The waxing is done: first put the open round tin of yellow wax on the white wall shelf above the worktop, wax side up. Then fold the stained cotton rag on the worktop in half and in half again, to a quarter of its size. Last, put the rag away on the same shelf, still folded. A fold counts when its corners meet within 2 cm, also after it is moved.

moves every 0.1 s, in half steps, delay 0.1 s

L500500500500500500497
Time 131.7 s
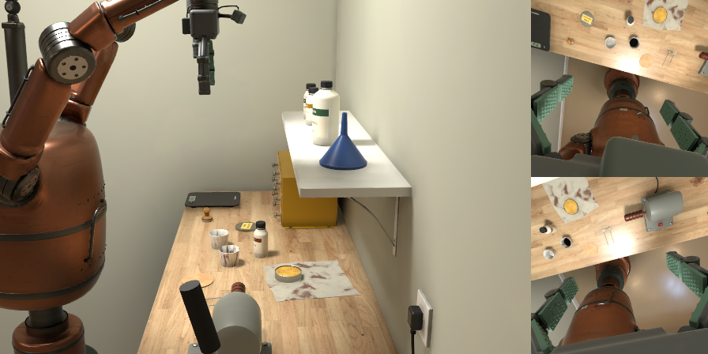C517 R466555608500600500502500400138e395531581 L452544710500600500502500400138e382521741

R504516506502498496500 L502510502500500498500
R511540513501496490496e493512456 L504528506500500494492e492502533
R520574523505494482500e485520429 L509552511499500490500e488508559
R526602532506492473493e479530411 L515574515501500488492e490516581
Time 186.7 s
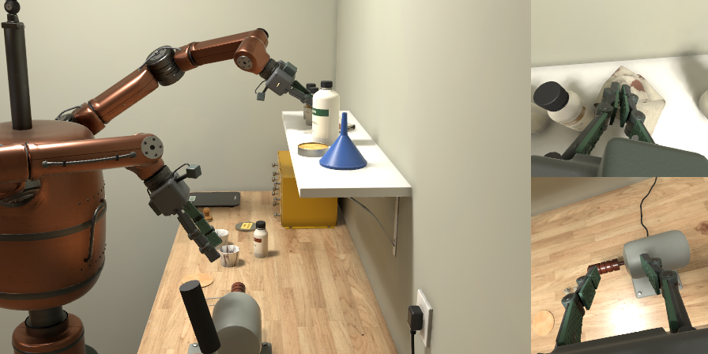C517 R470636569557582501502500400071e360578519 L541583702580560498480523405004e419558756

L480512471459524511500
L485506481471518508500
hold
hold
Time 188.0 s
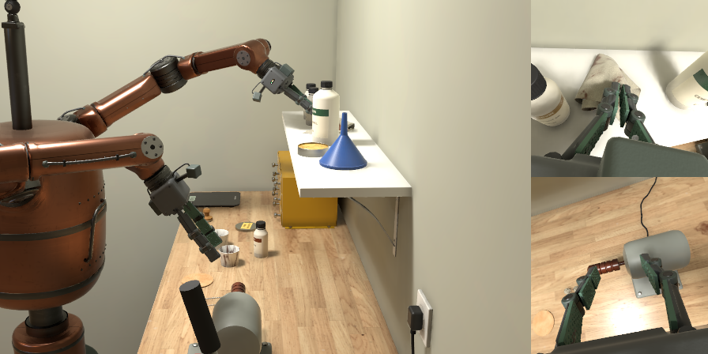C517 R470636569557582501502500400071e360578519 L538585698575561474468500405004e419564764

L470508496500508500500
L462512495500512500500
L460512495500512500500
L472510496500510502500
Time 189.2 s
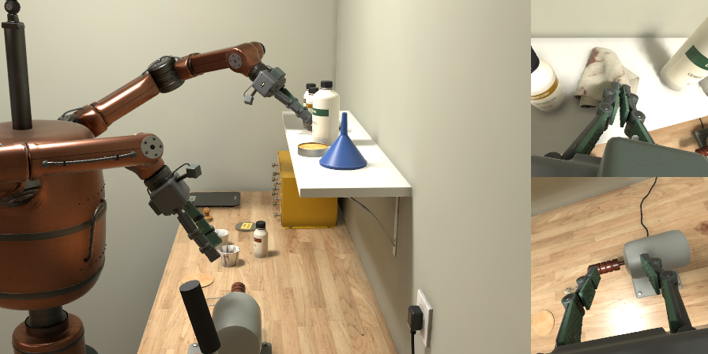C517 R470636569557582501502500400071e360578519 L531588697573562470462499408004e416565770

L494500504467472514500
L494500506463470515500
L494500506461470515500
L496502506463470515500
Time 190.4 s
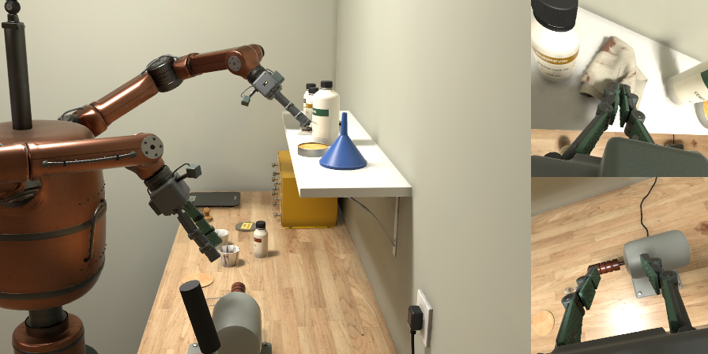C517 R470636569557582501502500400071e360578519 L529592700571564471485474405004e415565772

hold
L500488496490488503500
L502476494478478506500
L503470488471470508500e495476482
L501472482469468508500
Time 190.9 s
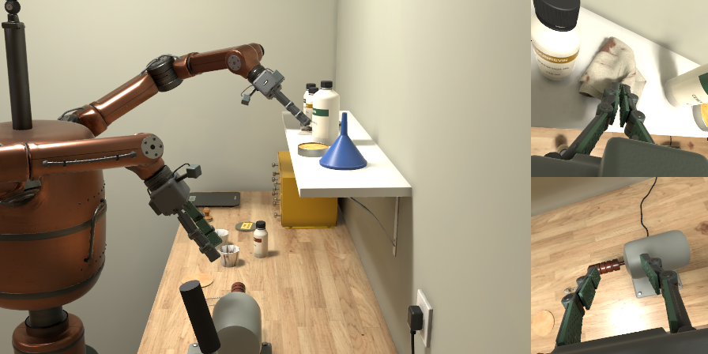C517 R470636569557582501502500400071e360578519 L529590700571564472490470405004e415564772

L496482472471470508500
L494492468473474508500
L492506477480482505500
L493518488492492503500
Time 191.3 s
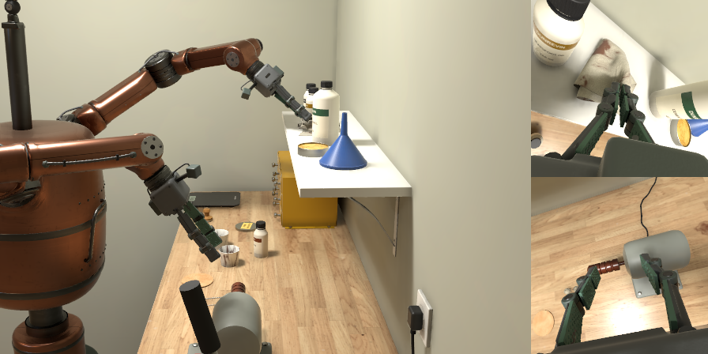C517 R470636569557582501502500400071e360578519 L529587696573563473507454412004e414560768

L496522504508508497500
L499520514522520494500
L499516518531528492500
L499512518533528492500
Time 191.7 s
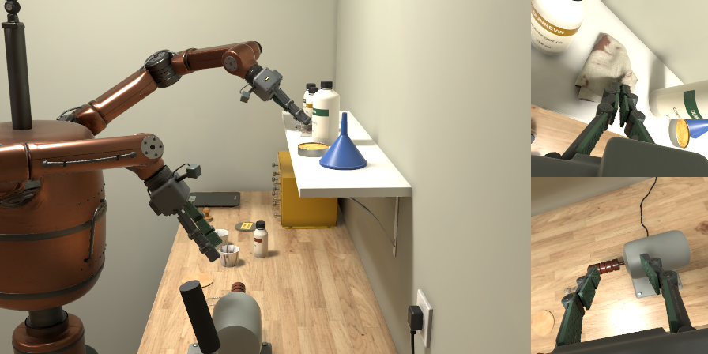C517 R470636569557582501502500400071e360578519 L528590695573563473507454411004e414561769

L499506512526520494500
L499502508
hold
L500500502
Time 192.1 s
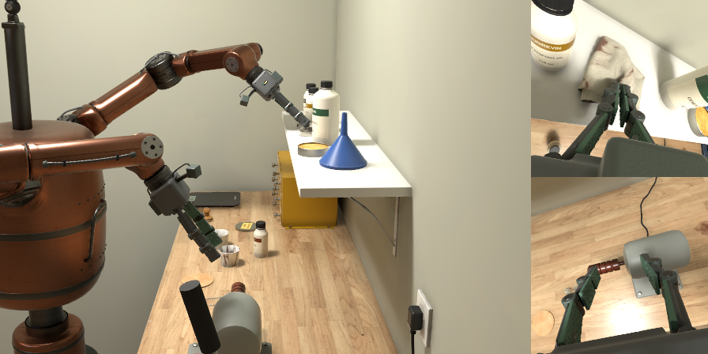C517 R470636569557582501502500400071e360578519 L528591697572564474494469405004e415562770

hold
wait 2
L502482504494506498500
L502466506486510499500
L505462510476510500500
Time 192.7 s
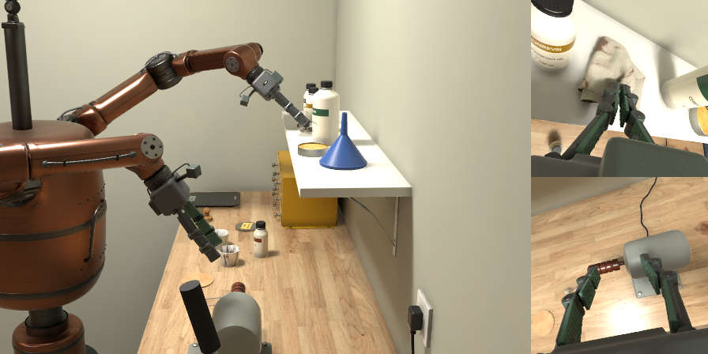C517 R470636569557582501502500400071e360578519 L528590697572564472492468406004e415563771

L503474510468508502500
L503488508462506505500
L503498508456506505500
L505502510450506508500
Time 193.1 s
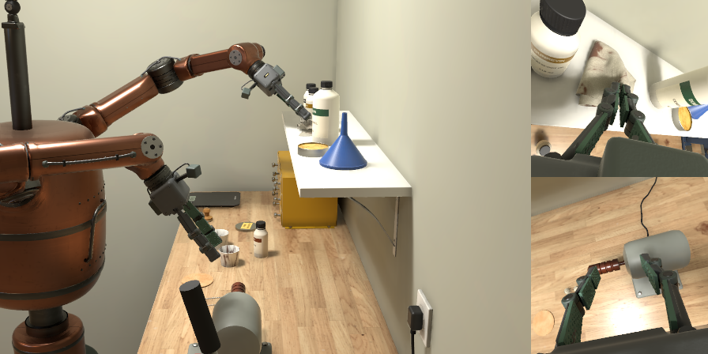C517 R470636569557582501502500400071e360578519 L529586699569559459489452413004e415569776

L503506510448506508500
L503504512448504508500
L503504510452504508500
L500502506464504505500
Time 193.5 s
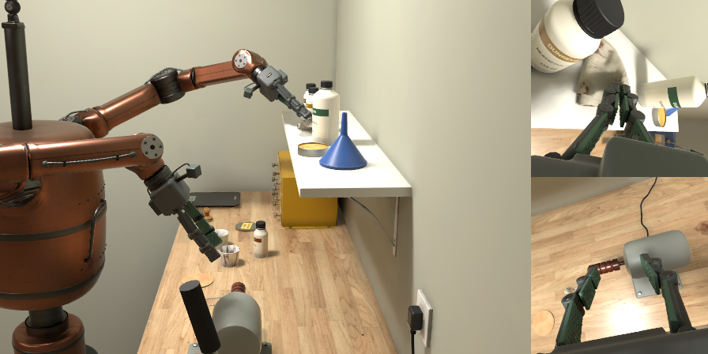C517 R470636569557582501502500400071e360578519 L530587700565549442490429430003e415581783

hold
hold
hold
hold
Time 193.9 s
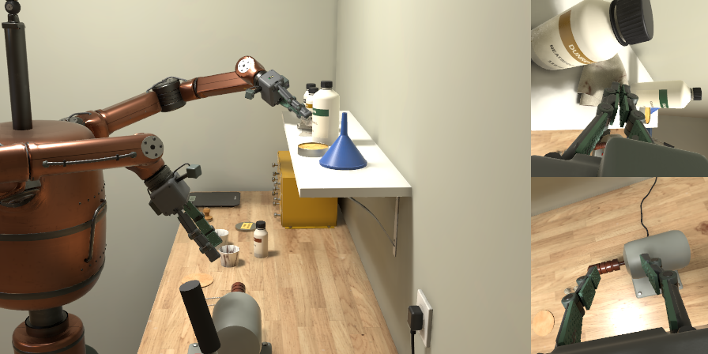C517 R470636569557582501502500400071e360578519 L530587701564542435490421439003e415585785

hold
L497506490496500500500
L492512479492500501500
L490518471488500503500e500510504
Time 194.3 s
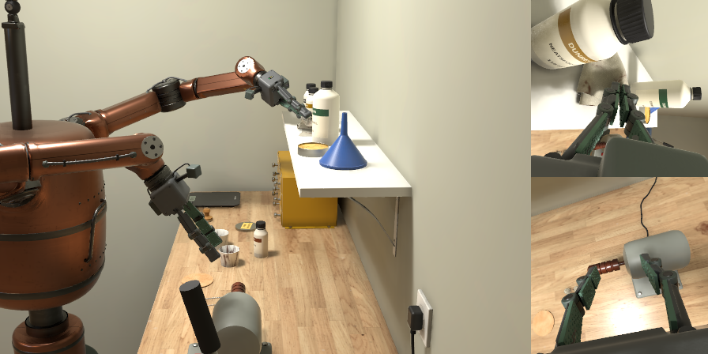C517 R470636569557582501502500400071e360578519 L529588700564541435490420440003e415586785

L490518469490500501500
L492520477496500500500
L493520482506500500500
L495516488520500497500
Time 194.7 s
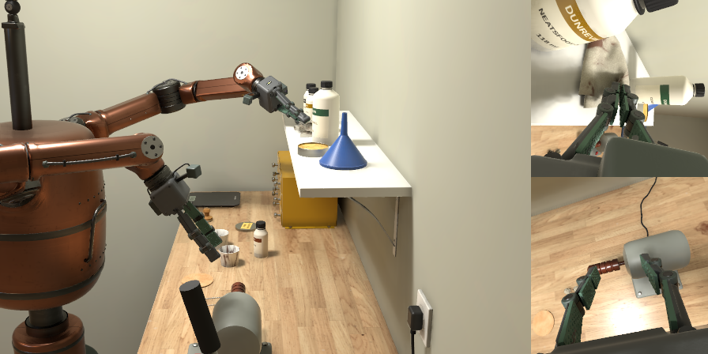C517 R470636569557582501502500400071e360578519 L528591696564539434491418443003e415587786

L495508492534500495500
L498502496544500493500
L498498500548500492500
L498498500548500492500
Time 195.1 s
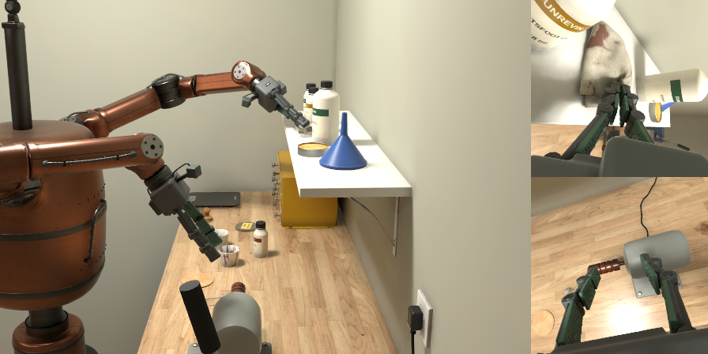C517 R470636569557582501502500400071e360578519 L528592694565550442488432428003e415579782

L498498500548500494500
L498498500548498494500
L498498498548498492500
L498500496548498492500e498440450
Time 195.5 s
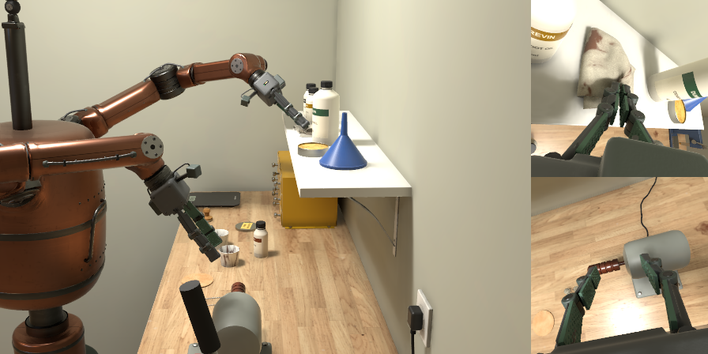C517 R470636569557582501502500400071e360578519 L527592694567560457486454413003e416570775

L498502496548500492500
L498502496548500492500
L500502496548500492500
L500502496548498492500
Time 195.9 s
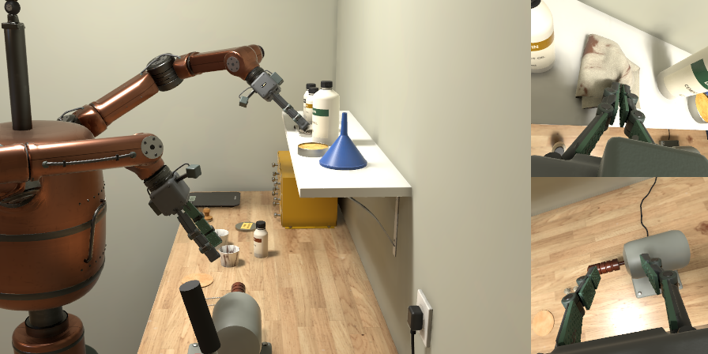C517 R470636569557582501502500400071e360578519 L527592693570566474484479404003e416561767

L500504496546498495500
L500504498534498495500
hold
hold
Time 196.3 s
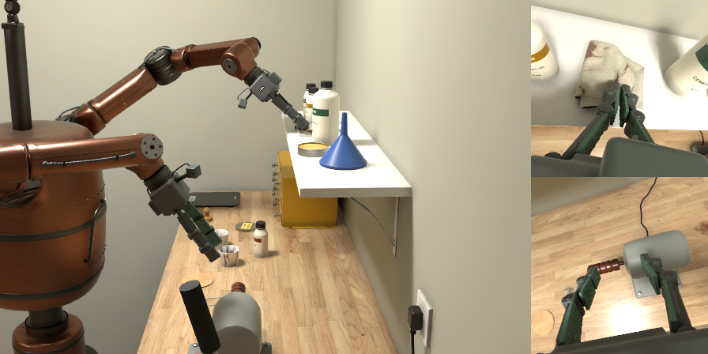C517 R470636569557582501502500400071e360578519 L527592693573568487484499401003e416557761

hold
hold
hold
hold
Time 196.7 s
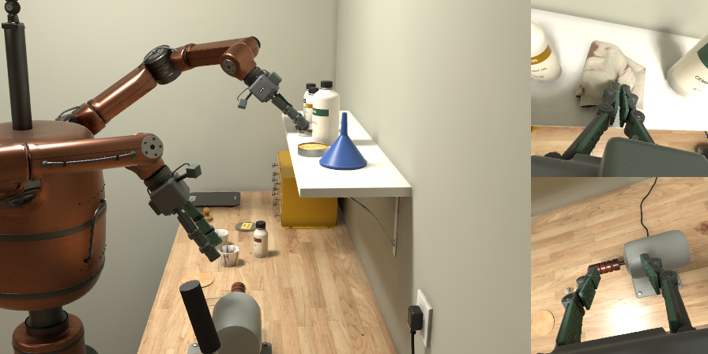C517 R470636569557582501502500400071e360578519 L527592693573568489485500401003e416556759

L500498504484500503500
L501492508468498506500
L501486514456498507500
L501480516450496508500
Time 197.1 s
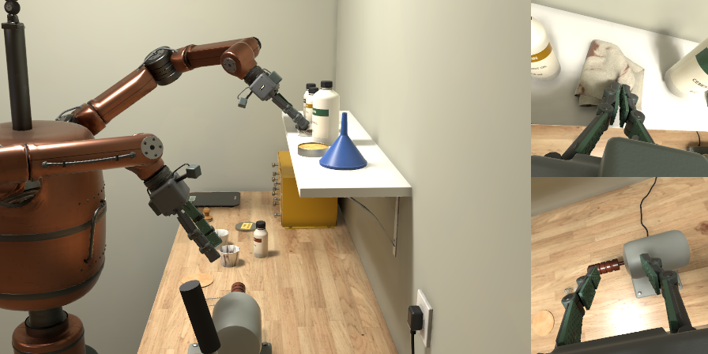C517 R470637569557582501502500400071e360578519 L527591694571568481486488402003e416559763

L501480514450496508500
L501482510450496506500
L500492506450498506500
L500498504450500506500e494542551
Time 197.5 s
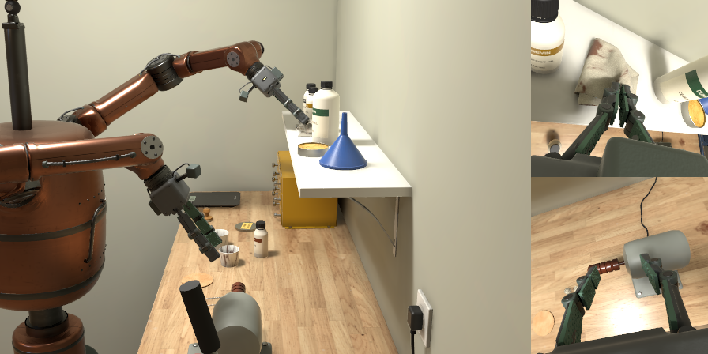C517 R470636569557582501502500400071e360578519 L527588695569563465489461408003e415565772

L500500504450500506500
L500502504450500506500
L500502502450500506500
L502506502450500506500
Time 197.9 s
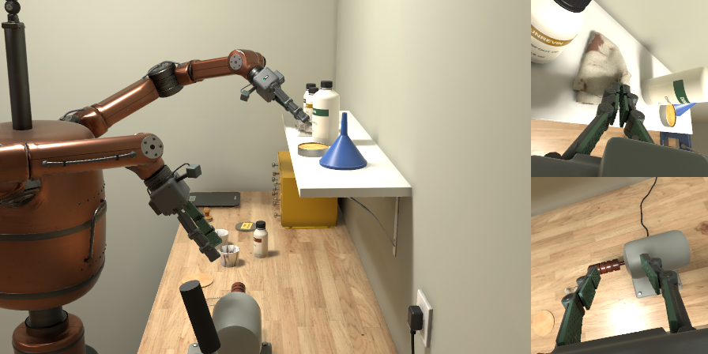C517 R470636569557582501502500400071e360578519 L528589696567554449491437423003e414573779

L502504502450502506500
L500506504452502504500
L500508504458500503500
L500512504466500503500
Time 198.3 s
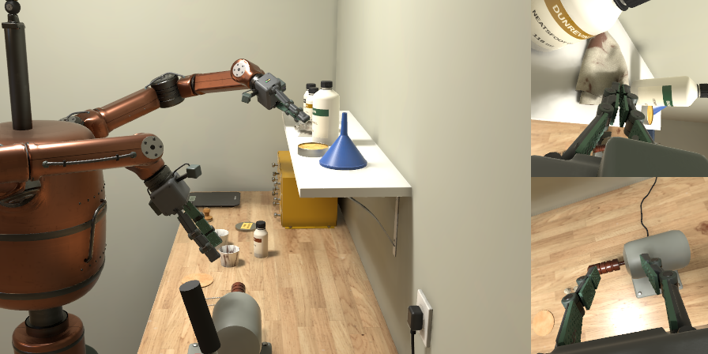C517 R470636569557582501502500400071e360578519 L528590696566540436493419442003e414584786

L500516500476500502500
L498522500
hold
L498510500
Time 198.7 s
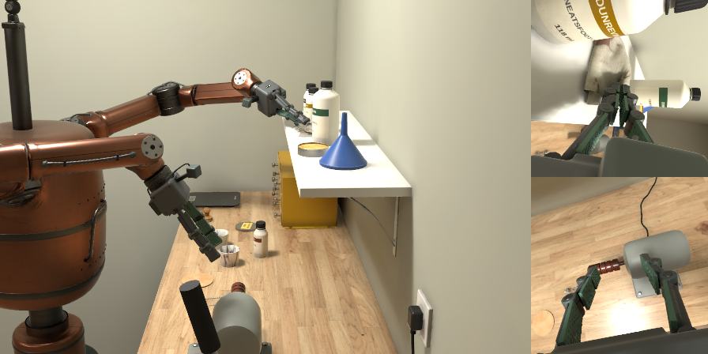C517 R470636569557582501502500400071e360578519 L528592697565534433494413450003e414589788

hold
hold
L500496494514500499510
L497492488528500498500
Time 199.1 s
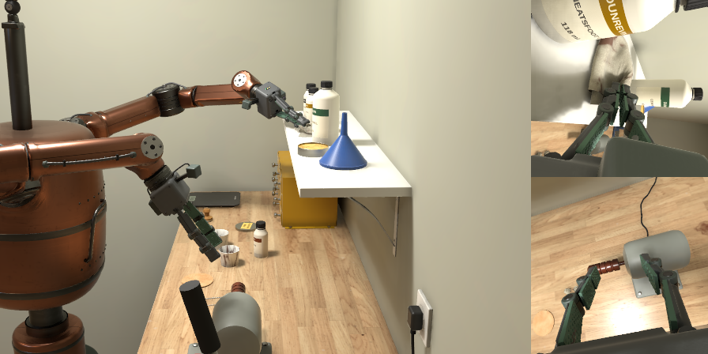C517 R470636569557582501502500400071e360578519 L528593696565534432494413450003e414590789

L497490484542500495500
L495494482548500494500
L497498484550500494500
L497498486550500494500
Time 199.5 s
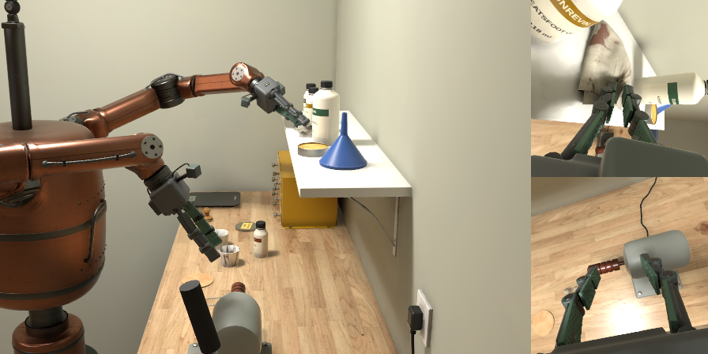C517 R470636569557582501502500400071e360578519 L527592693567547442491429431013e415579782

L499500488550498494500e504428448
L497500488546498495500e502432448
L497500492534498497500
hold
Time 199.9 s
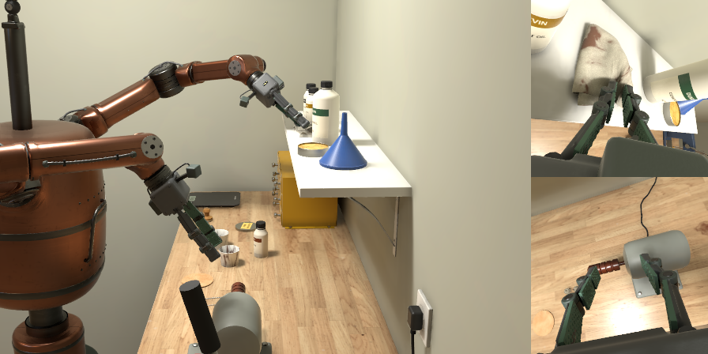C517 R470637569557582501502500400071e360578519 L527592691569558456489449415013e415568775

L500500502508500499500
hold
hold
hold
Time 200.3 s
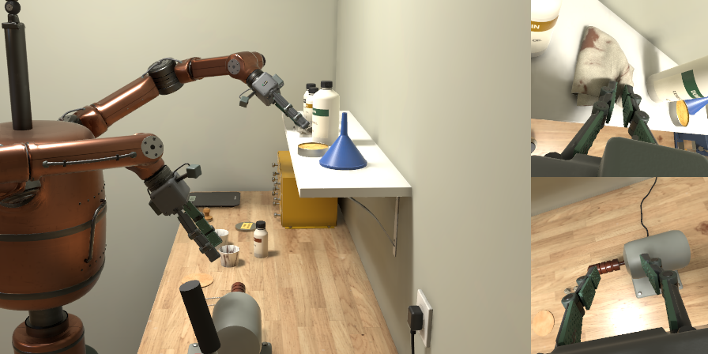C517 R470636569557582501502500400071e360578519 L527592692569560458489452413013e415567774

hold
L498486504496500500503
L496474506490500501500
L494464496486500503500
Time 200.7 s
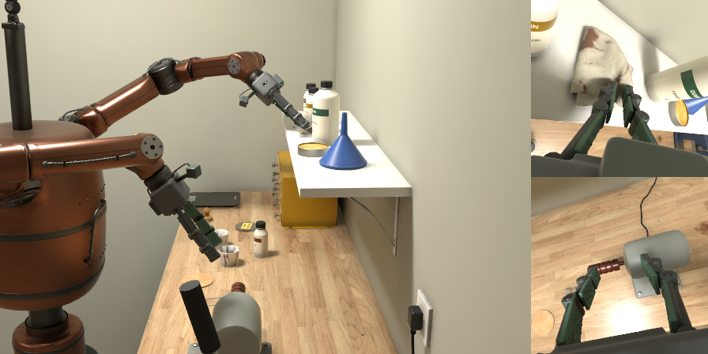C517 R470636569557582501502500400071e360578519 L527591692569559457489450414016e415567774

L491468481486500503500
L489480465488500503500
L491494459490500501500
L494500468
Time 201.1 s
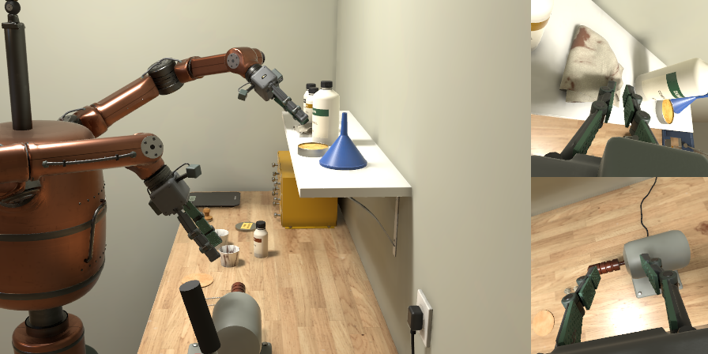C517 R470636569557582501502500400071e360578519 L526587688568557453490444418016e416567773

hold
hold
L498498500
hold
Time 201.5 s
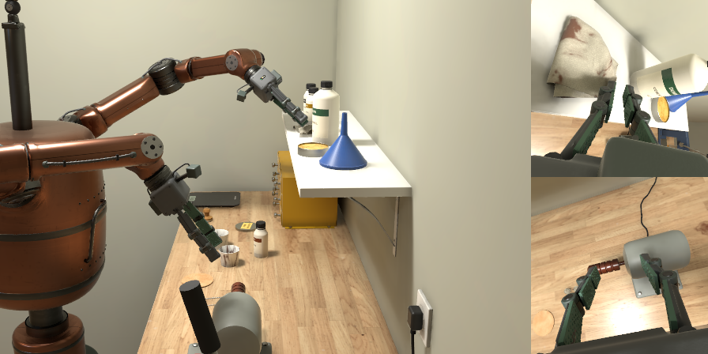C517 R470636569557582501502500400071e360578519 L525587686568556452490443418016e416567773

hold
hold
hold
hold
hold
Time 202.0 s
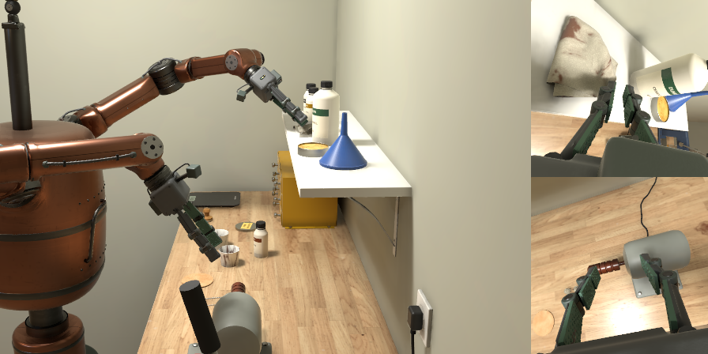C517 R470636569557582501502500400071e360578519 L525587686568556452490443418016e416567773

L498506498
L498512496
L498516498
L500514502
L500510506
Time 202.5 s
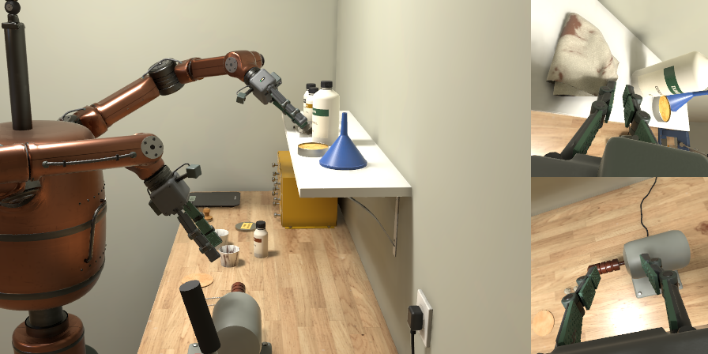C517 R470636569557582501502500400071e360578519 L525589685568556452490443418016e416568773

L501508510
L501506512
L501504512
L501502512
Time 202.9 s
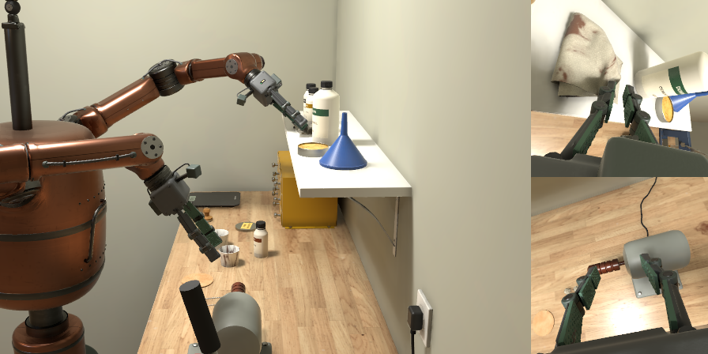C517 R470636569557582501502500400071e360578519 L525590687568556452490443418016e416569774

L501500510
hold
hold
L498500502
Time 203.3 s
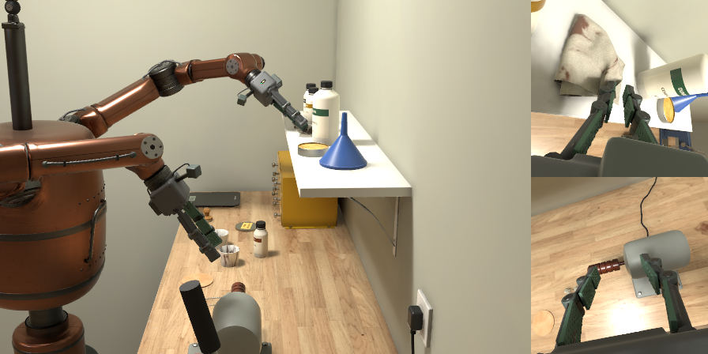C517 R470636569557582501502500400071e360578519 L526590688568556452490443419016e415569775

hold
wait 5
L498490502508500499503
L498482504518500497505
L498480506532500496500
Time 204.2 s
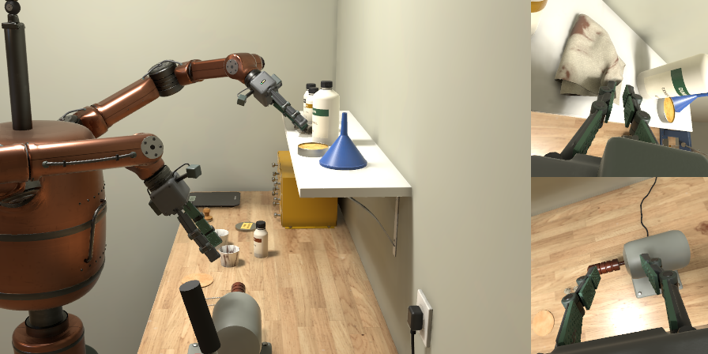C517 R470636569557582501502500400071e360578519 L525590689568557453490444418020e415568774

L498486506542500495500
L501494508548500494500
L503498510550500494505
L503498514550498494500e496450446
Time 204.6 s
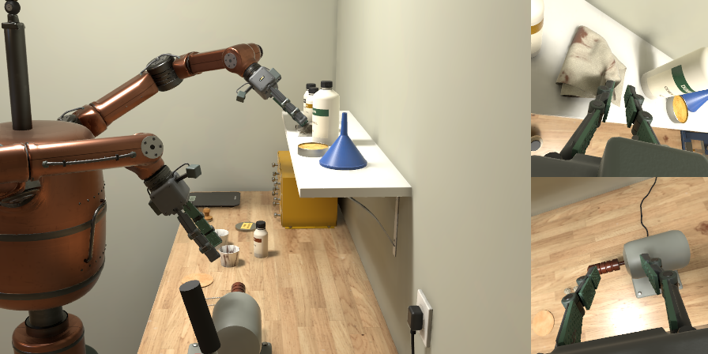C517 R470636569557582501502500400071e360578519 L525588689569563464488461409021e415563769

L501498514548498494500
L499498510536498495500
hold
hold
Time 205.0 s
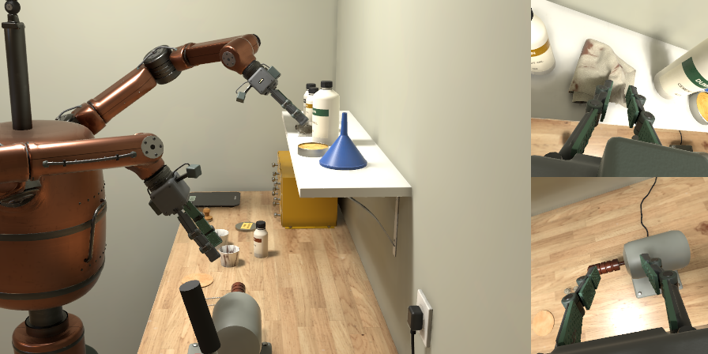C517 R470636569557582501502500400071e360578519 L526588691572568483488488401026e415555760

hold
L500498502
hold
hold
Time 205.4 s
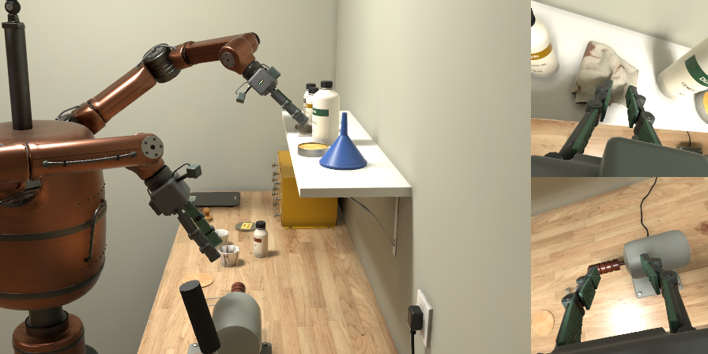C517 R470636569557582501502500400071e360578519 L526588692572568484488490401026e415555760

hold
L500500500
hold
L500500498
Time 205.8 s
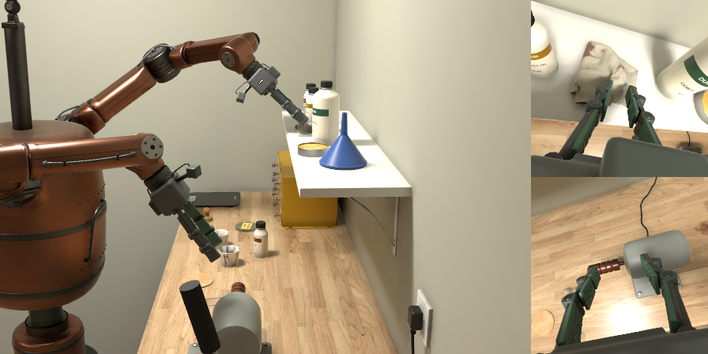C517 R470636569557582501502500400071e360578519 L526588691572568484488490401026e415555760

hold
hold
hold
L498508502512500499496
L498518500522500496500
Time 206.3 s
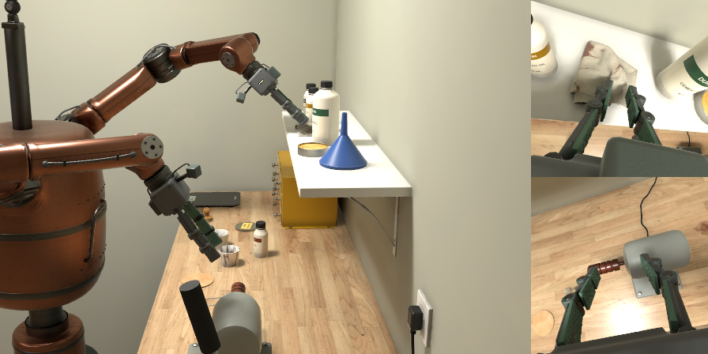C517 R470636569557582501502500400071e360578519 L526588691572568484488490401026e415555760

L498526498
L500528498514500499500
hold
L500510504
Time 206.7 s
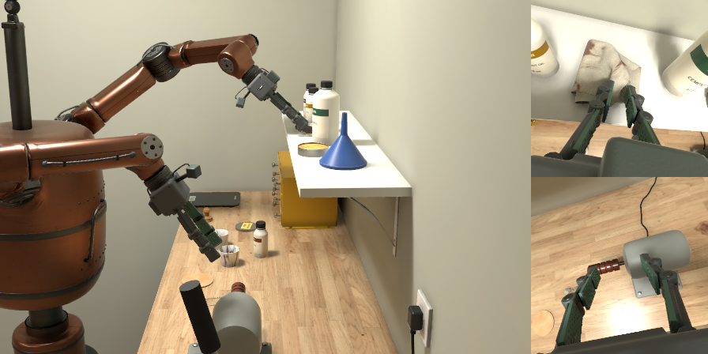C517 R470637569557582501502500400071e360578519 L526591691573568491488500401022e416554757

L498502504500500500500
L498500500500500500490
L498500500500500500490
L500500500500500500490
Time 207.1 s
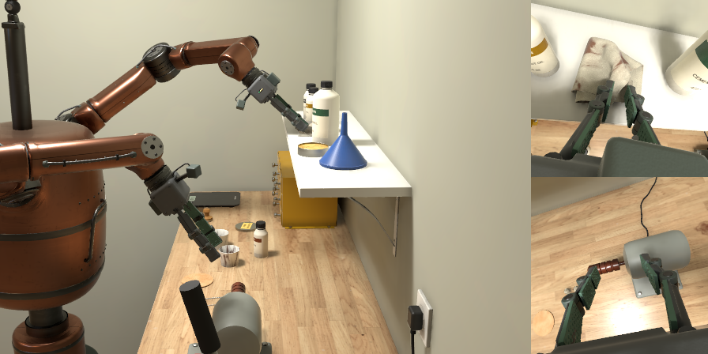C517 R470636569557582501502500400071e360578519 L526592691573568491488500401020e415554757

L500500502500500500496
L500500500500500500497
L500500500
hold
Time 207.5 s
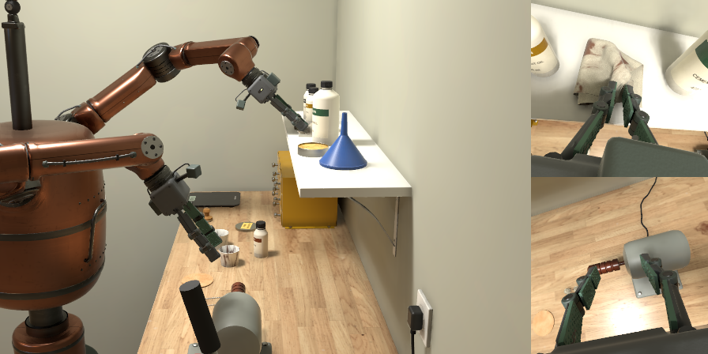C517 R470636569557582501502500400071e360578519 L526592691573568492488500401009e416554757

hold
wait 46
L500500500498500500495
hold
L500502500
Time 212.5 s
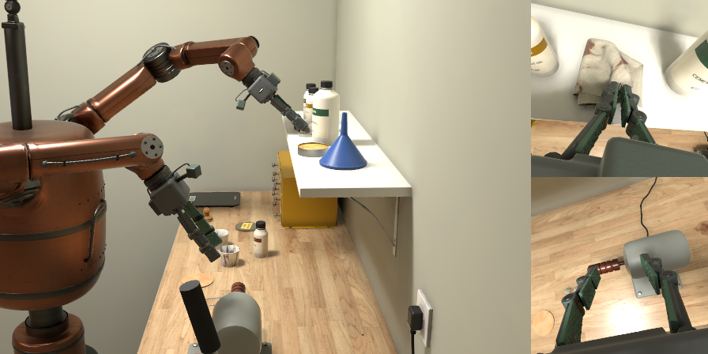C517 R470636569557582501502500400071e360578519 L526592691573568491488500401006e416554757

hold
hold
L500500502
hold
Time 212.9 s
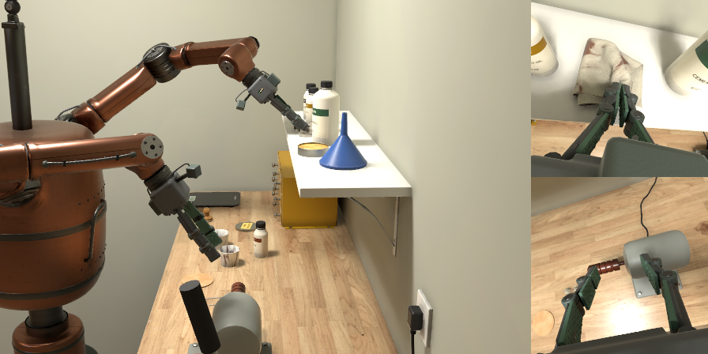C517 R470636569557582501502500400071e360578519 L526593691573568491488500401002e416554757

hold
L500500500
L500494496
L499490492
hold
L498492496
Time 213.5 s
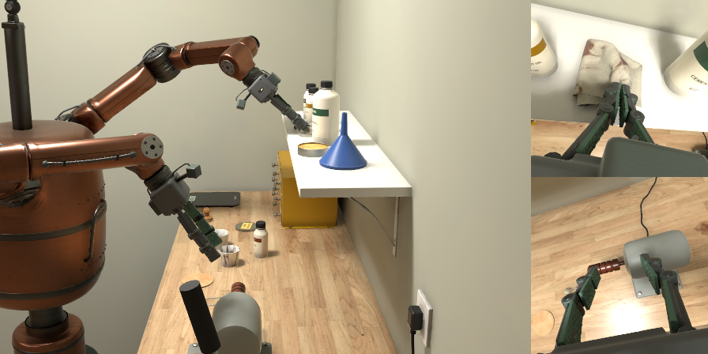C517 R470636569557582501502500400071e360578519 L526592690572568491488500401002e416554756

hold
hold
hold
hold
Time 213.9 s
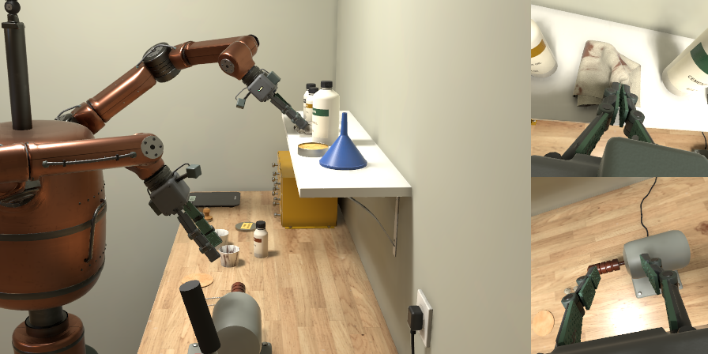C517 R470636569557582501502500400071e360578519 L526591690573568491488500401002e416554756

L500496496486500501500
L498492494470500504500
L498492494456500505500
L498492496450500506500
L498496494450502506500
